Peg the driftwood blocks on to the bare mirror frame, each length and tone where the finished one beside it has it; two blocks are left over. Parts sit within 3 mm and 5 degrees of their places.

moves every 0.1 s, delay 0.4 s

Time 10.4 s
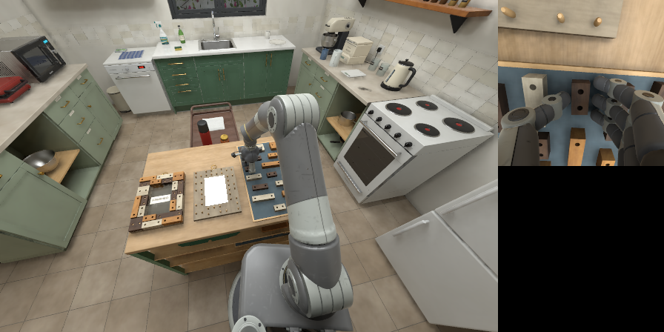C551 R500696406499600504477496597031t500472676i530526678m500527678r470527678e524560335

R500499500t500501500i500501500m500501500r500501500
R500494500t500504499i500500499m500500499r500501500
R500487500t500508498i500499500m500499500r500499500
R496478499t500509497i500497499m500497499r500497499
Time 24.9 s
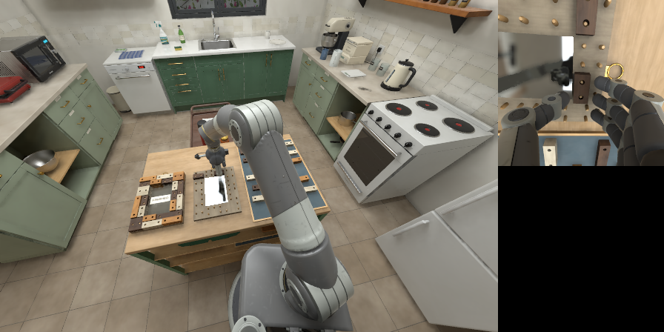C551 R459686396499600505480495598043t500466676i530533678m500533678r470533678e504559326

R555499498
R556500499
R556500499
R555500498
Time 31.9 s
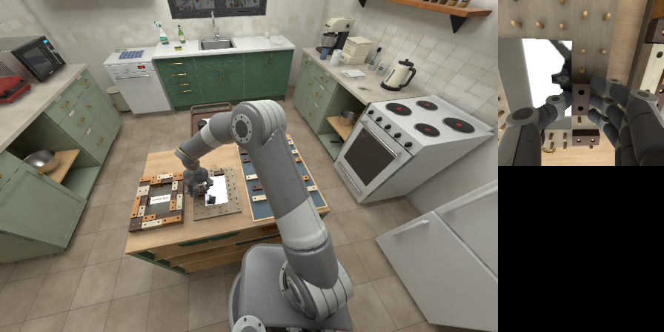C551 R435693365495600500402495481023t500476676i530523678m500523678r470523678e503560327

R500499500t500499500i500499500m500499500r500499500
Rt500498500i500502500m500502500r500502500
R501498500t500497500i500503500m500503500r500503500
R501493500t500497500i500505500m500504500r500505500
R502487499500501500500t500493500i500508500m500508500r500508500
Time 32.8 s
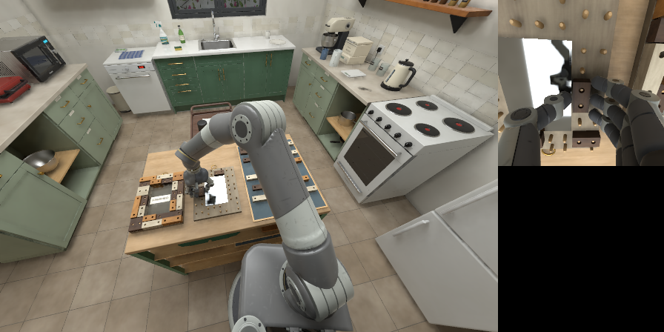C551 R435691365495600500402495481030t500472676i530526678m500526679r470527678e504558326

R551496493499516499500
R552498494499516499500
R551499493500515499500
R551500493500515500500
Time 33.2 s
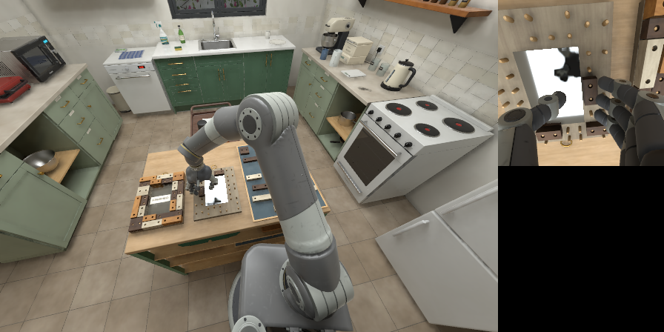C551 R445684364495600501400495499048t500463676i530535679m500535679r470535678e512549320

R551500493499516500500
R551499493499516499500
R551499493500516499500
R551500493500516499500
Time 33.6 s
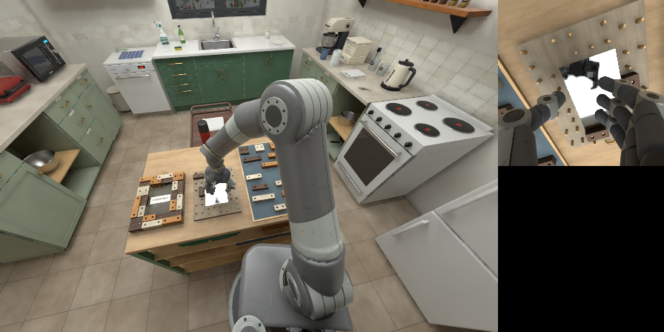C551 R468683361495600502403495523049t500463676i530535679m500535679r470536678e522541313

R551500494499515499500
R551500494499515500500
R551500493500516500500
R551500493500516499500
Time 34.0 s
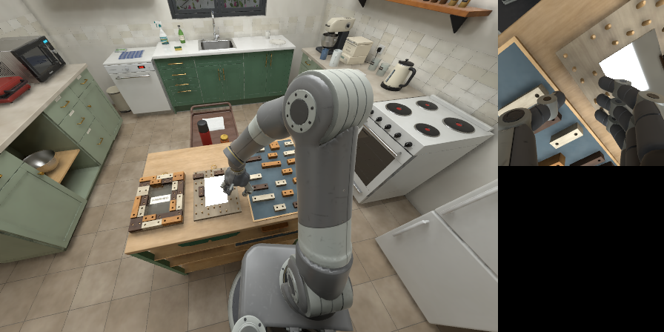C551 R491683358496600503411495546049t500463676i530535679m500535679r470536678e531535306

R551500493499515499500
R551500493499515499500
R551500493500516499500
R551500493500516500500
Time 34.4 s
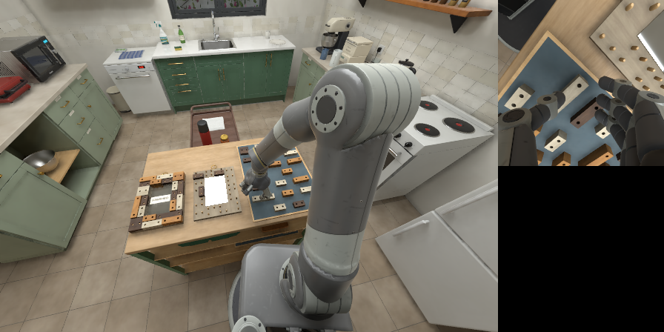C551 R513683354496600504425495566049t500463676i530535679m500535679r470536678e538532300

R551501493499516500500
R550502494499515499500
R546504494500515499500
R539505495500515499500
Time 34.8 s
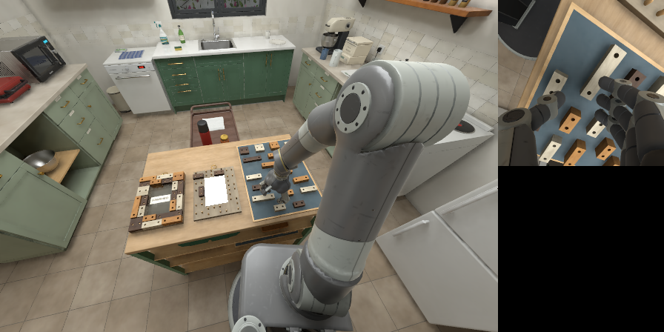C551 R536683351498600504443495582049t500463676i530535679m500535679r470536678e545530296

R529508496500515499500
R519510498500513499500
R509507499500508500500
hold
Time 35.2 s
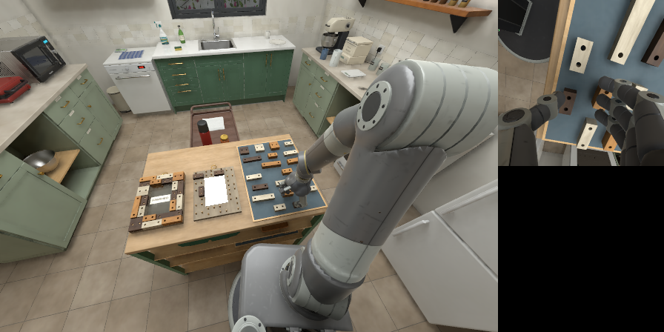C551 R557685349498600504464496593049t500463676i530535679m500535679r470536678e551531296

hold
hold
hold
R499510500t500505500i500495500m500495500r500495500
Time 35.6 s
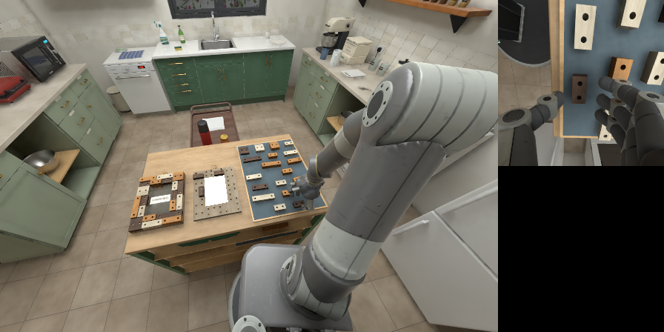C551 R564688348499600504479496598049t500463676i530535679m500535679r470536678e554532298

R499520500500500499500t500506500i500494500m500494500r500494500
R499521501m500494500
R500515500t500506500i500494500m500494500r500494500
R500507499t500506500i500494500m500494500r500494500
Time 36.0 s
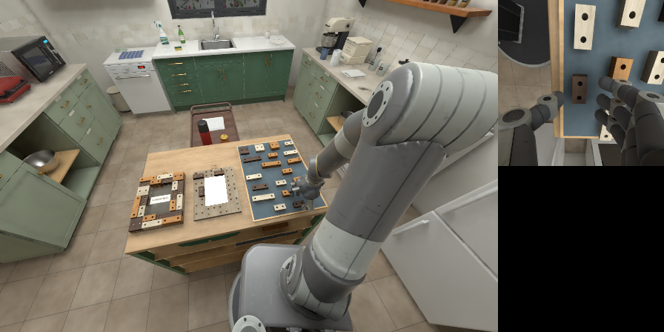C551 R564688348499600504479496598049t500463676i530535679m500535679r470536678e554533300

Rt500506500i500494500m500494500r500494500
Rt500506500i500494500m500494500r500494500
Rt500506500i500494500m500494500r500494500
Rt500502500i500494500m500493500r500494500
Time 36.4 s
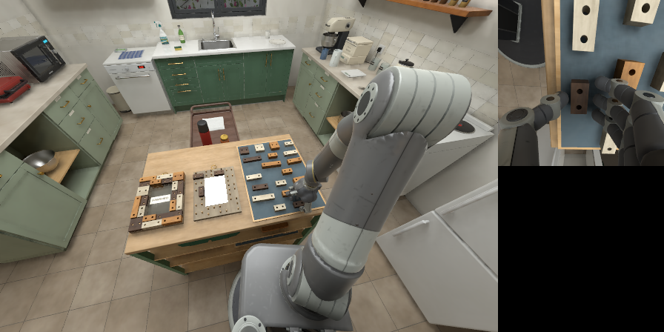C551 R563696348500600504479496598035t500469676i530528679m500528679r470529678e555536306

Rt500502499i500498499m500498499r500499499
Rt500505498i500498499m500497499r500499499
Rt500509497i500497498m500497498r500498499
R500499500t500510497m500496498r500497499
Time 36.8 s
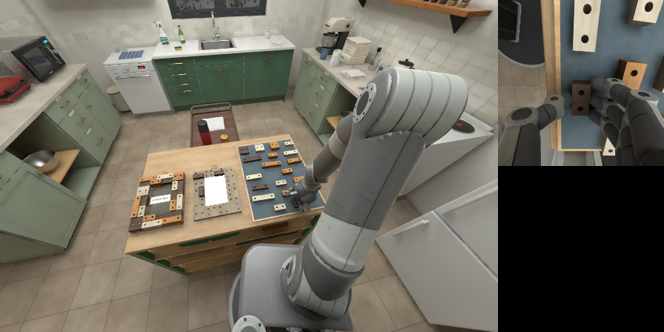C551 R563696348500600504479496598025t500474677i530522679m500523679r470523679e555536306

R500494500r500496499
R499487500i500496499m500495498
R496478502500506500500
R491474505500512500500
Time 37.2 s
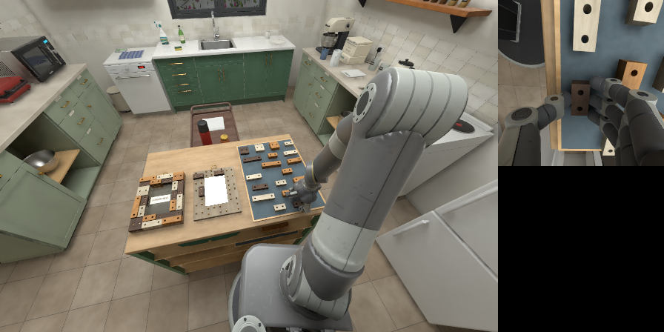C551 R563696348500600504479496598024t500474676i530522678m500522679r470522678e555536306

R480480512500516500500
R470489518499518500500
R465495521499518500500
R463498520500517500500
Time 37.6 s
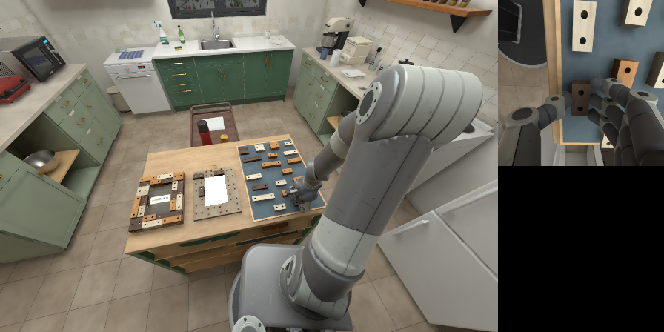C551 R562689348500600504485496599024t500475676i530522678m500522678r470522678e551532299

R462499516500517500500
R461499513501518500500
R460499511501518501500
R460500508500518501500
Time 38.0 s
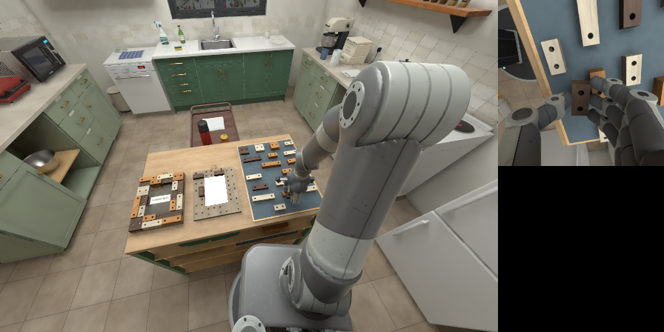C551 R549684356501600503511497599024t500475676i530522678m500522678r470522678e542532301

R461500507500518500500
R459500507501517500500
R459500506501517500500
R459500505500518501500
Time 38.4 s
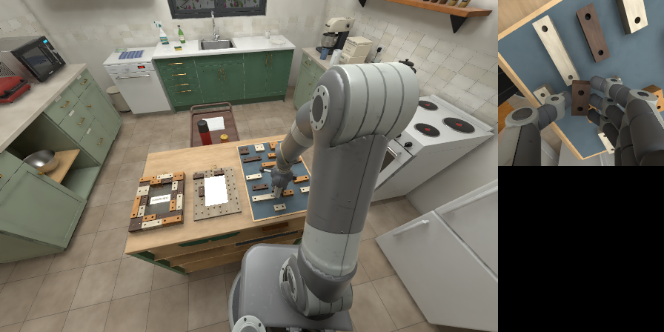C551 R532684362502600503538496593024t500475676i530522678m500522678r470522678e532534304

R460500506500518501500
R460500506500517500500
R459501505500518500500e478508503
R459501506501518501500e479509503
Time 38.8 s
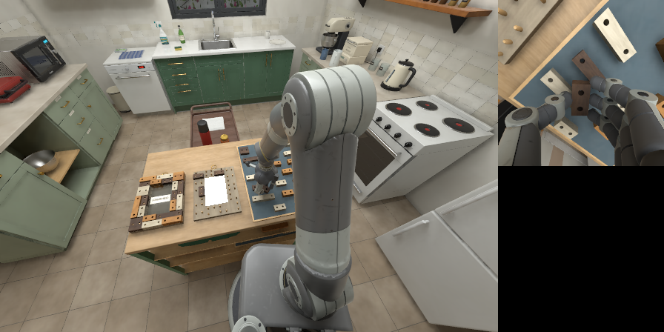C551 R514684364503600503561496579024t500475676i530522678m500522678r470522678e521536305

R460502507501518501500e477510503
R460502508500518500500e475512504
R460503509500517500500
R462505510500517500500
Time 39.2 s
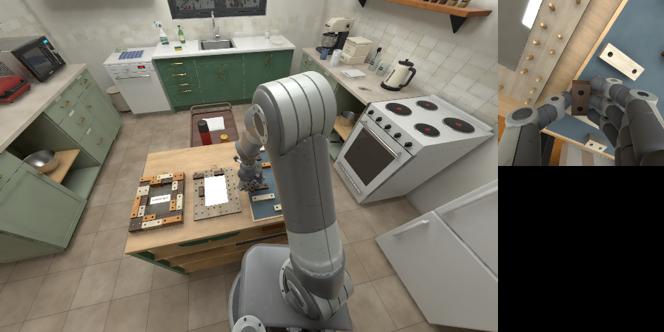C551 R496684367504600502580496559024t500475676i530522678m500522678r470522678e511539306

R472507508501516500500
R482509505501513501500
R491506502500507501500
hold
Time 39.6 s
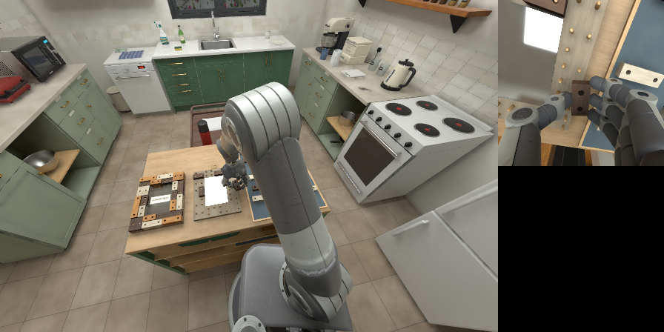C551 R478686371504600501593496536024t500475676i530522678m500522678r470522678e500546308

R501500500
R501500500501500500500
hold
R500500500500500500500
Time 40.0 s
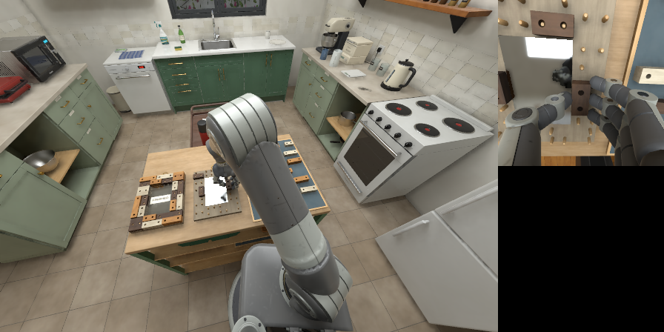C551 R471689373504600500598496520024t500475676i530522678m500522678r470522678e495549309

hold
R501501500
R501502501499500501500
R501504501
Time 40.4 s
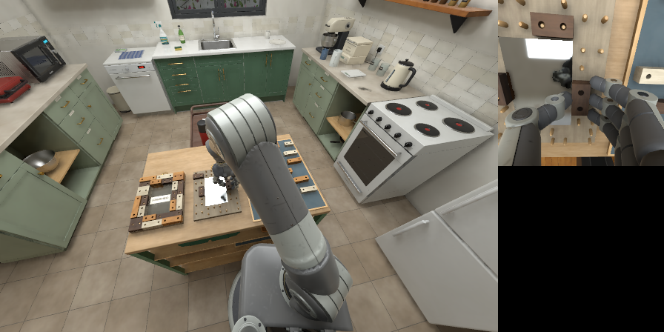C551 R471689373504600501598496520024t500475676i530522678m500522678r470522678e495549309

R501506501
R500507500
R500506500
R500506500
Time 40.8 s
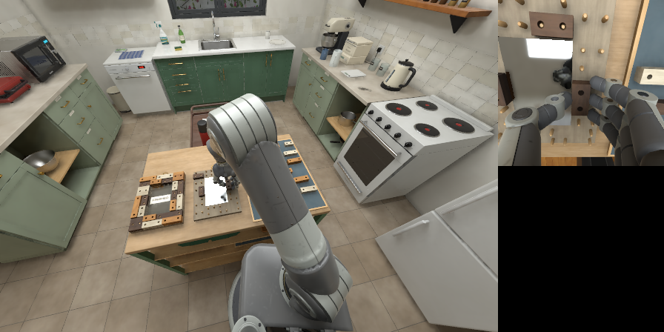C551 R471690373503600500598497520024t500475676i530522678m500522678r470522678e496549310

R500506500
hold
hold
hold
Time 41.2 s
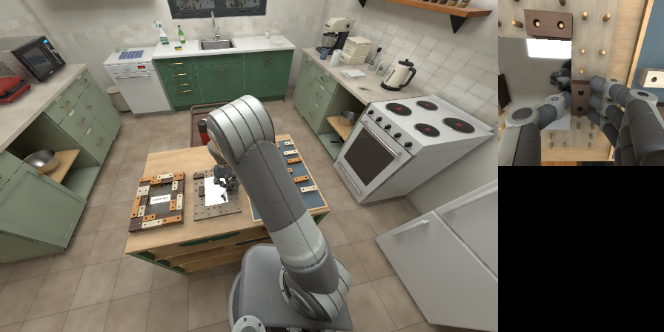C551 R471693373503600500598497520024t500475676i530522678m500522678r470522678e495551311

hold
Rt500504498i500498499m500498499r500498499
R500499499t500499500i500499500m500499500r500499500
R501498499t500498500i500502500m500502500r500502500
R501497500t500497500i500503500m500503500r500503500
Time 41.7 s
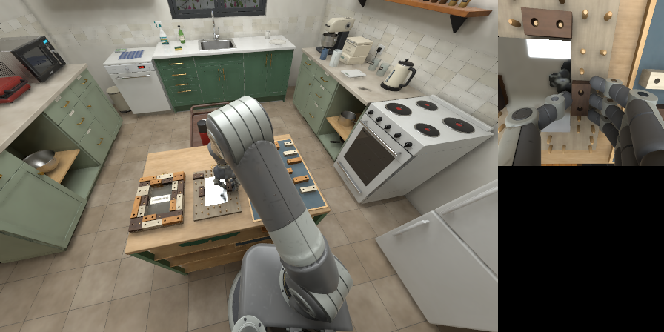C551 R471694373503600500598497520024t500475676i530522678m500522678r470522678e494551312

R500493500t500497500i500505500m500504500r500505500
R500488500t500493500i500508500m500508500r500508500
R502485500500494500500t500490500i500511500m500511500r500511500
R505484500500488500500t500492500
R511487500500484500500
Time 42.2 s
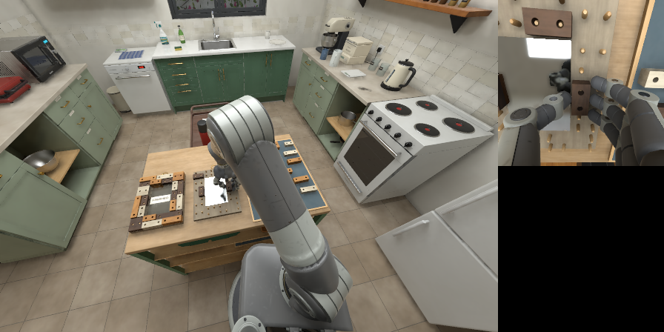C551 R471692373503600500598497520029t500472676i530525678m500525678r470525678e495550311

R515491500500482500500r500502500
R517495500499481500500
R518496500499481500500
R519498500500481500500
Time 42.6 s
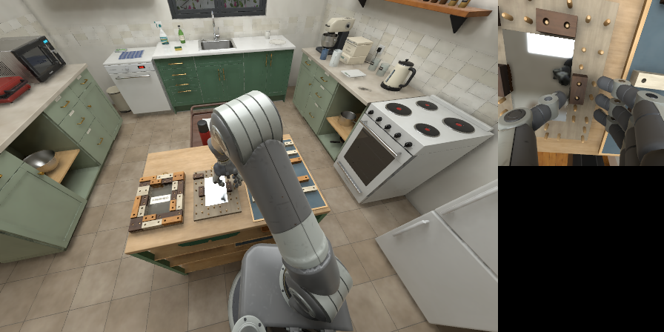C551 R474686373503600501594497535048t500463676i530535678m500535678r470535678e499546309

R519498499500481501500
R519498499499481501500
R519499500499481500500
R518500500500481500500
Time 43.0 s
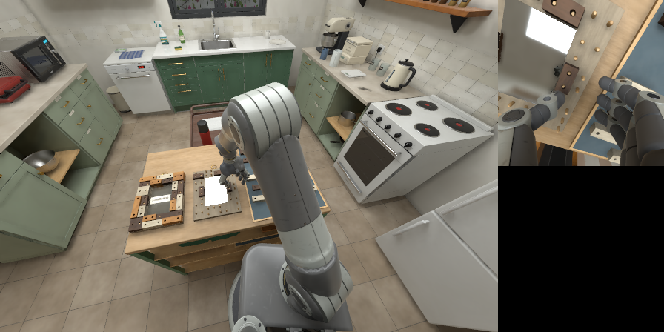C551 R481684373503600501579497561050t500463676i530536678m500536678r470536678e506543309

R518500500500482500500
R519500499500482500500
R519500500500481500500
R519500500499481500500
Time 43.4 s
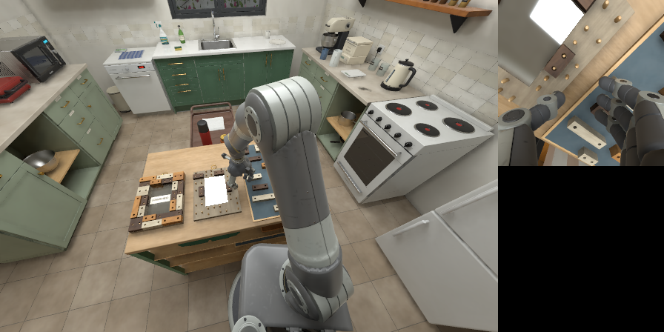C551 R490683373501600501558498581050t500462676i530536678m500536678r470536678e513541310

R519501500499482500500
R518502500499481500500
R518502500500481500500
R519503499500482500500
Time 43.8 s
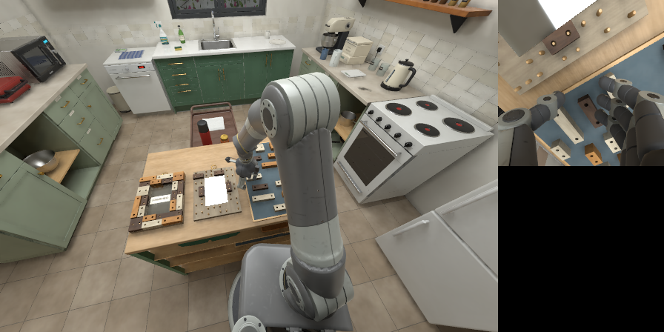C551 R498683373501600501532498595050t500462676i530536678m500536678r470536678e520540311

R518505499499482500500
R516508500499483500500
R512511500500486500500
R507507500500493500500
